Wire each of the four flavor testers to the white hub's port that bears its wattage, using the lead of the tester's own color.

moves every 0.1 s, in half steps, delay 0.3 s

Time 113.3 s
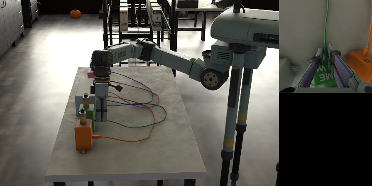C523 R463677611498598478505478403011e506631704

R510500501
hold
R500500500
hold
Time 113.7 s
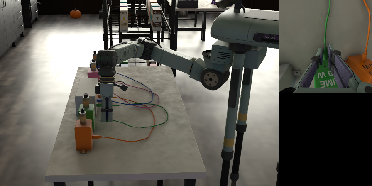C523 R467677612499598478505478403011e507631705

R498500498
R486500499500498500500e500496496
R476500498500496500500
R476500498500496500500
R480502498
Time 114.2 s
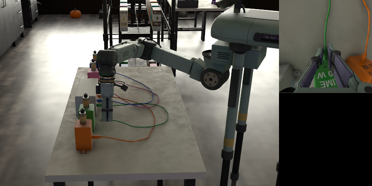C523 R467677611499598478506478403011e507631705

R484500498500500502500
R484500500
R480500498
R476500498498500504500
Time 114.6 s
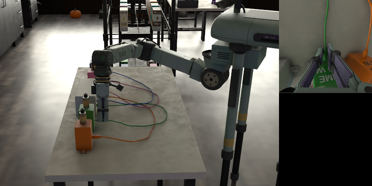C523 R462677611500598478507478403011e505632702

hold
hold
R494500499
R500500498498502502500
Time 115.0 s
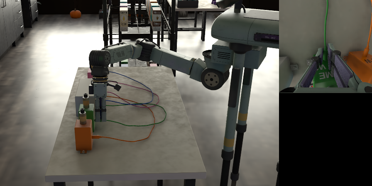C523 R460677611500598478508479403011e505632701

R502500500
hold
hold
hold
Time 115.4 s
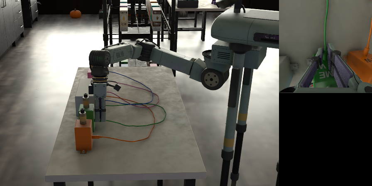C523 R460677611500598478507478403011e505632702

R500500498500500500518
hold
R500500500
hold
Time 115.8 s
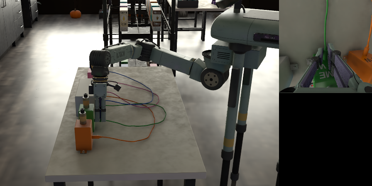C523 R460677611499597478507478403016e505632702

hold
hold
R502498500
R511486505
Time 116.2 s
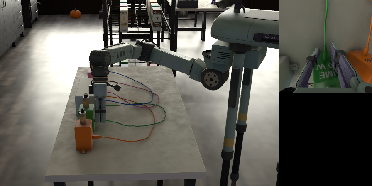C523 R460677611499597478507478403030e505632702

R521468508e511476511
R535448513506500499500
R548434513510500499540
R555430509514502499540
R557432502516502498540e516440482
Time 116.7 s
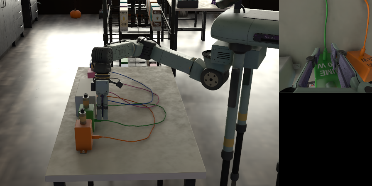C523 R464670613499598479507479402030e507628703

R560432498518502498540
R558434496518502498500
R550444495516502498500e505468471
R536458496512502499500e495492474
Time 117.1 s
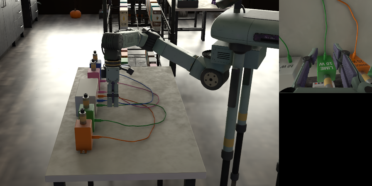C523 R476656614499599490506490401051e511616701

R524474498e494498482
R516484498504500500500e499494490
R508492499504500500500
hold
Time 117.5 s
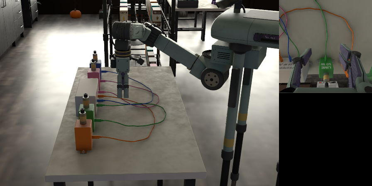C523 R485646613499600499505499400075e511612696

hold
hold
R484516502494500499460
R466538501490500499460
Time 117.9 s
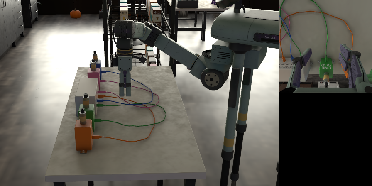C523 R486645613499600500505500400075e511611695

R446562503484500500460
R434574500478498502460
R426582501476498502463e485570534
R428582501478498502500e489566527
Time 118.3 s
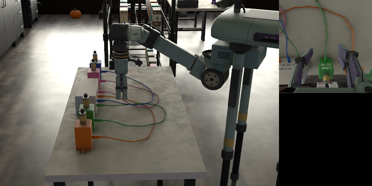C523 R479652613500600493505493400060e509617698

R443566498486500501500e489552511
R459550492492500501500e490536499
R473538491
R481530494
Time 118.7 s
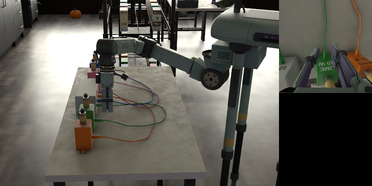C523 R465669613500598479506479402025e506631703

R487522495
R492516497
R498508496
R500502498
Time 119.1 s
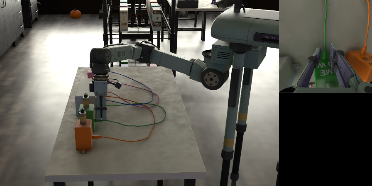C523 R460676611500597478506478403023e504635702

hold
R500500500500500500476
hold
hold
hold
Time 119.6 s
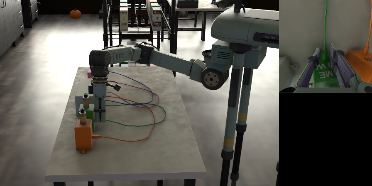C523 R460677611499597478506478403023e504636701

hold
hold
hold
hold
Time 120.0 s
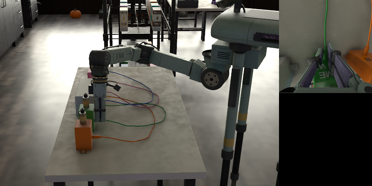C523 R460677611499597478506478403012e504636701

hold
hold
R502500500
R506500499
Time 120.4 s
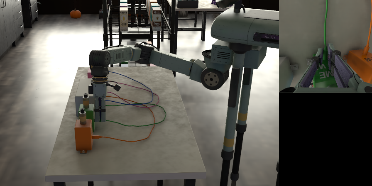C523 R460677611499597478506478403011e504636701

hold
hold
hold
R506498501
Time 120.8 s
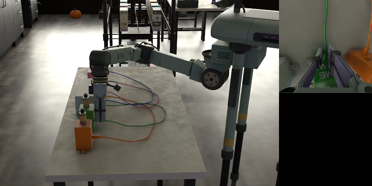C523 R460677611499597477506478403011e504636702

hold
hold
R508498501
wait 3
R514498501
R524498502
R538498502
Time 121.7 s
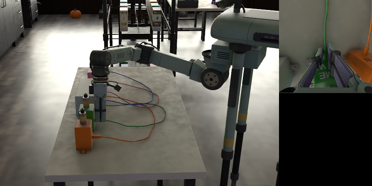C523 R460677611499597477506478403011e504636702

R542500502
R547502503e510492519
R547500503
R530498503
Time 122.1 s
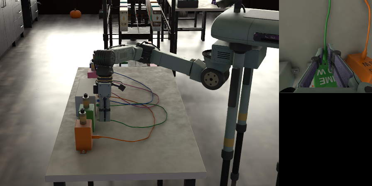C523 R468677611499597478506478403011e506636705

R508500499
R482502500
R468500499
R470500499
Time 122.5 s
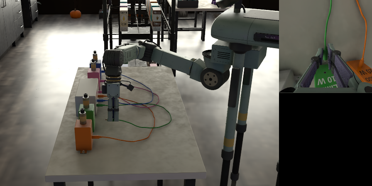C523 R473677612499597478506478403011e507635708

R480500498
R490500499
R496500500
hold
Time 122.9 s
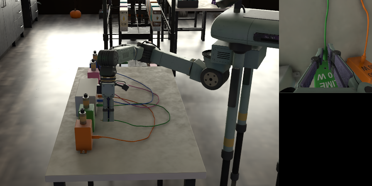C523 R467677611500597478506478403011e506636705

hold
R486500499500498500500
R474500501502496500500
R474500501
R480500498
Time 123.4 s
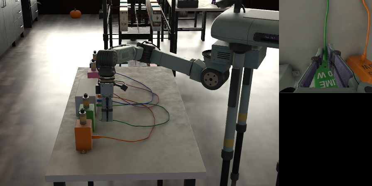C523 R467677612499597478506478403011e505636704

R484500500
R484500500
R480500500498500502500e500494496
R476500500
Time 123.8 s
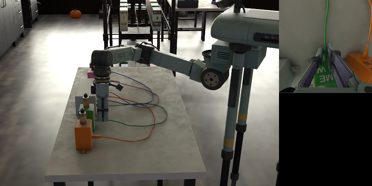C523 R462677611500598479508479403011e504636702

R478502500
R488502499500502504500
R494502501
R500500500500502502500
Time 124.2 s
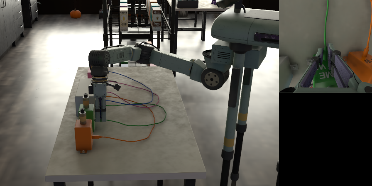C523 R459677611502598478508478403011e504636700

R502500502
hold
hold
R496500500500502504500
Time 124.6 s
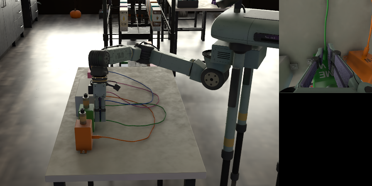C523 R460677611500598478508478403011e504636701

R490502499499504506500
R484502500499504506500
R480502500499504506500
R478502500
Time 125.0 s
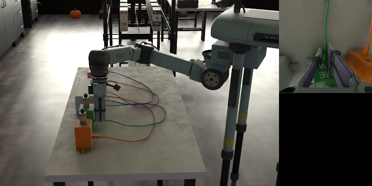C523 R460677611499598478507478403011e504636701

hold
R478502500499502508500
R480502500
R486502501499504506500
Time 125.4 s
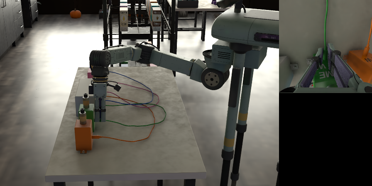C523 R460677611499598478507478403011e504636701

R494500501500504502500
R498500500500502500500
R502500502
hold
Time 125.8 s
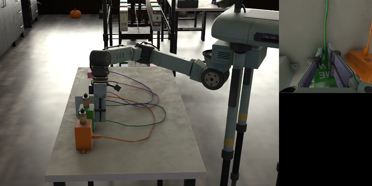C523 R460677611498598478507478403011e504636701

hold
R502500502500502498518
hold
hold
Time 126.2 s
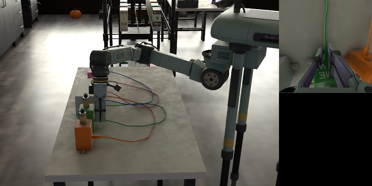C523 R460677611498598478506478403011e504636702

hold
hold
hold
R502496500
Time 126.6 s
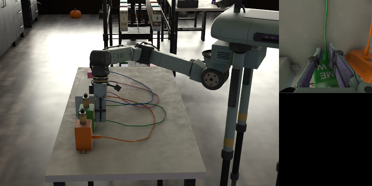C523 R460677611499598478505478403030e504636702

R510484503
R521468508
R535450513506500501500e513462509
R546436514510500501540e514446501
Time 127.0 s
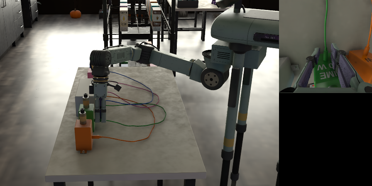C523 R460676611499598478505478403030e505635702

R555428507514500499540e513442491
R557430502516502498540e512442481
R560430498518502498538e511442473
R560434494518500498500e513442469
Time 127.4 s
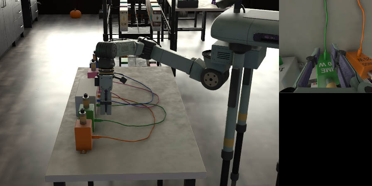C523 R468665614498598482505483402033e508626703

R548446495514500497500
R536458496512500497500
R524472498508500499500
R516484498506500499500
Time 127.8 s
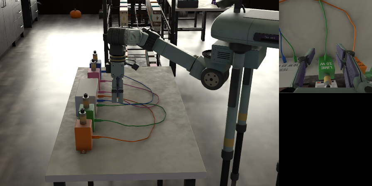C523 R482649613499600496504496400071e510614698

R508492499
hold
hold
hold
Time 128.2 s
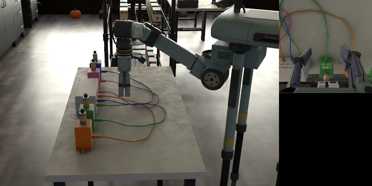C523 R486645613499600500504500400075e511611695

hold
hold
hold
hold
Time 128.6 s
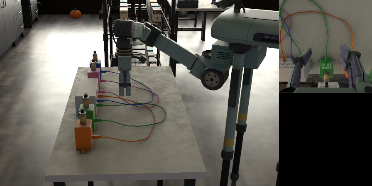C523 R486645613500600500504500400075e511611695

hold
hold
hold
hold
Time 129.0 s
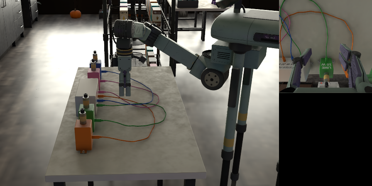C523 R486645613500600500504500400075e511611695

hold
hold
hold
hold
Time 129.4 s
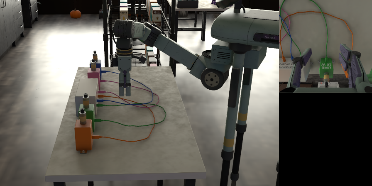C523 R486645613500600500504500400075e511611695

done
